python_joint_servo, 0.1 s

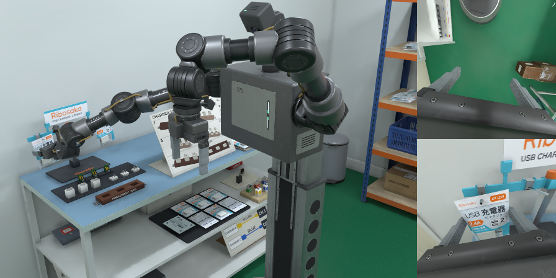R joints 77 36 -122 27 -49 -47 -16, 624 -777 970, 14 -96 -25, -98 -17 11, 93. L joints 136 18 -124 89 -74 44 154, 545 204 1232, 0 0 -100, 0 100 0, 110. Torso joints 783. Base. Camera 1120 1039 1703, -56 -74 -38, -79 61 -2
right.servo_j([1.338, 0.635, -2.122, 0.468, -0.864, -0.818, -0.274])
right.gripper.move(0.093)
left.servo_j([2.373, 0.309, -2.172, 1.547, -1.296, 0.761, 2.680])
left.gripper.move(0.110)
torso.move(0.783)
base.move(0.000, 0.000, 0.000)

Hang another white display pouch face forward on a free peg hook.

right.servo_j([1.336, 0.633, -2.121, 0.463, -0.861, -0.816, -0.277])
right.gripper.move(0.106)
